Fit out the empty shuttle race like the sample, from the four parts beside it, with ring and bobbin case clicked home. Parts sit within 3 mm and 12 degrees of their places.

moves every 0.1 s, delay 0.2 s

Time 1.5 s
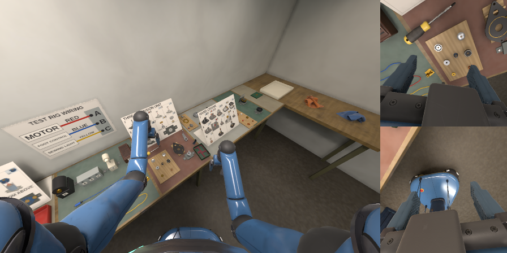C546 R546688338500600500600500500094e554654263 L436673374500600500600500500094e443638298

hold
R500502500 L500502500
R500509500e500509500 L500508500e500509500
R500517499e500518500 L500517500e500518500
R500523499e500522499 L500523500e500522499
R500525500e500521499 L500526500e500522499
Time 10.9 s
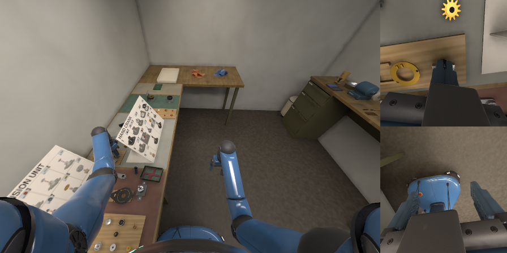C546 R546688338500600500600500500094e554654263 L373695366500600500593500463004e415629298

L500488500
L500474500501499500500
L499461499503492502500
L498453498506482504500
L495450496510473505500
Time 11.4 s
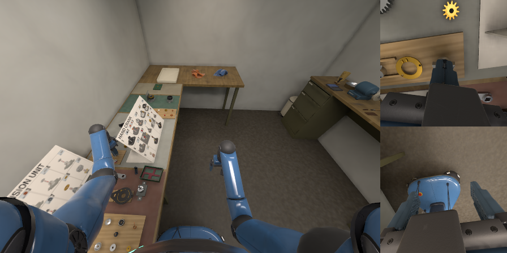C546 R546688338500600500600500500094e554654262 L373685366498600502595502468005e416631296

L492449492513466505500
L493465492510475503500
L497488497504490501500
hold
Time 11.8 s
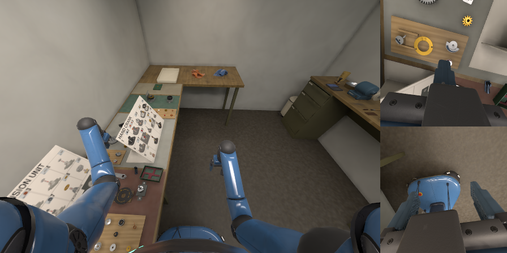C546 R546688338500600500600500500094e554654263 L370665363488598515599511509000e417636292

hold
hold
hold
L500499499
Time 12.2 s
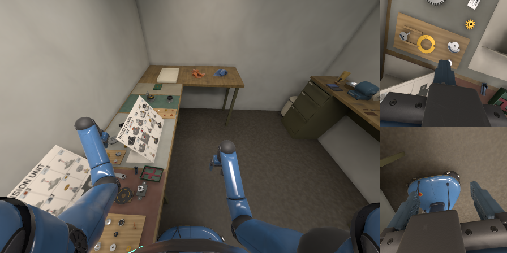C546 R546688338500600500600500500094e554654262 L370665363487598516599511511000e418636291

L503499504499503500530
L507500512497510500500
L509508515494517499500
L509522513492523498500
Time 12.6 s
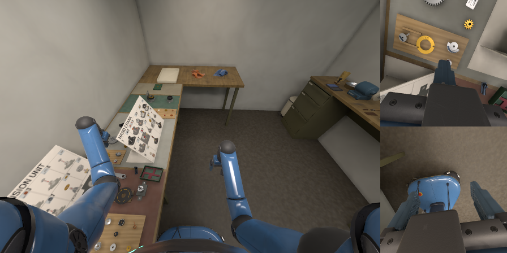C546 R546688338500600500600500500094e554654263 L371665366489598514599511504000e417634294

L507533508492527498500
L503538503492527497500
L501535499493524497500
L500525498496520497500
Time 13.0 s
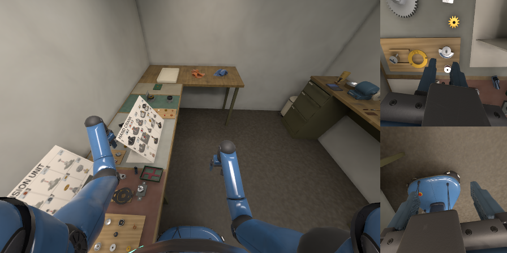C546 R546688338500600500600500500094e554654262 L374679370496600504593505465030e416630298

L501515498498513498500
L501505499499505499500
L501500500
L500499500
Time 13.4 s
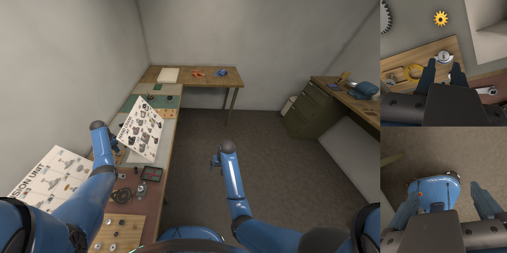C546 R546688338500600500600500500094e554654262 L374686369500600500584500446030e415628300

hold
L500505500500498500500
L500515500500495500500
L500519500500495501500
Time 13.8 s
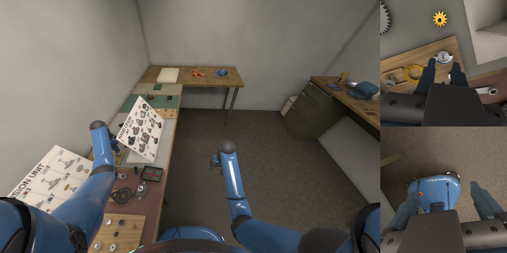C546 R546688338500600500600500500094e554654263 L374687369500600500585500447030e415627300

L500516500
L500511500
L499506500
L499503500
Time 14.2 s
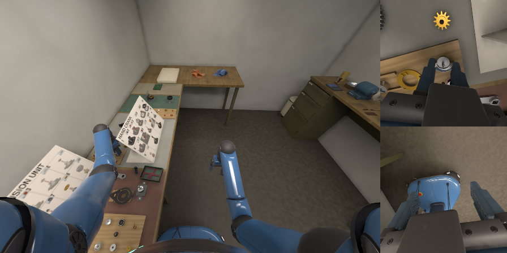C546 R546688338500600500600500500094e554654262 L374694369499600500587500451030e415627301

hold
hold
L500499499500500500470
hold
hold
